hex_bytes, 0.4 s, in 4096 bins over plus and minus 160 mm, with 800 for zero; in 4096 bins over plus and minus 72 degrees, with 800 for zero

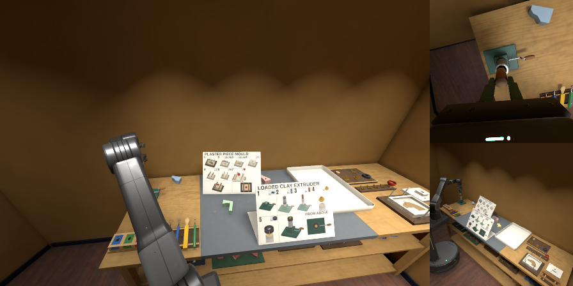R -472 572 721, 0 100 -1, 100 0 -3, 28. Base. Camera 796, 0 45 89, 100 0 0

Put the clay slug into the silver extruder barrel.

8108048697FA8017FFD19800800800
